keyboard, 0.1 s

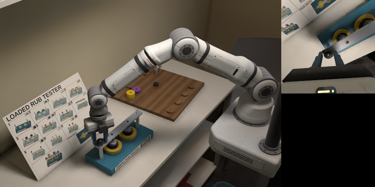R -158 1057 1134, -1 100 0, 89 1 46, 37. Base. Camera 1203, 0 58 81, 100 -1 0

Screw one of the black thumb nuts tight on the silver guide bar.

> a1 q11
